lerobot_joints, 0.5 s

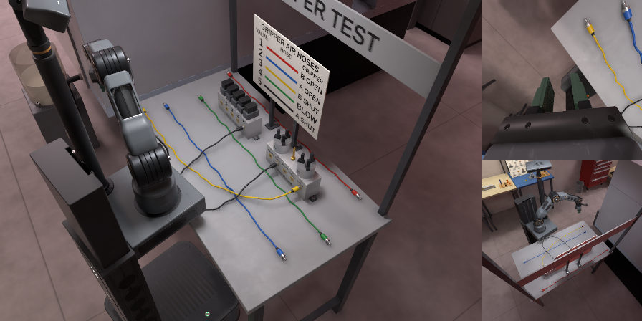R joints -76 37 82 -5 52 26, 211 540 210, 11 14 -98, 79 -61 -1, 32. Torso joints 583. Base. Camera -278 -787 1227, 45 49 -75, 74 -68 0
{"j1.pos": -75.6, "j2.pos": 36.9, "j3.pos": 81.9, "j4.pos": -4.8, "j5.pos": 51.6, "j6.pos": 26.3, "grip.pos": 34, "t1.pos": 583.1, "forward.pos": 0.0, "left.pos": 0.0, "turn_left.pos": 0.0}

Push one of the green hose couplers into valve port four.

{"j1.pos": -75.7, "j2.pos": 36.8, "j3.pos": 82.1, "j4.pos": -4.9, "j5.pos": 51.6, "j6.pos": 26.4, "grip.pos": 34, "t1.pos": 583.1, "forward.pos": 60.6, "left.pos": -7.6, "turn_left.pos": -14.7}
